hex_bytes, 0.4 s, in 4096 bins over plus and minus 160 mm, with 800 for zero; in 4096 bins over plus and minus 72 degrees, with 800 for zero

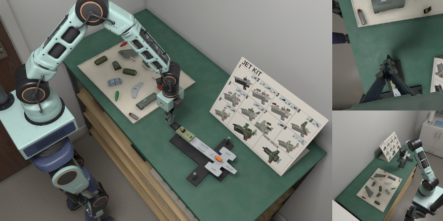R 21 1107 785, 0 100 0, 67 0 74, 0. Base. Camera 1203, 0 80 60, 100 0 0

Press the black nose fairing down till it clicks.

8AC8277608017FF7B3B99800800800
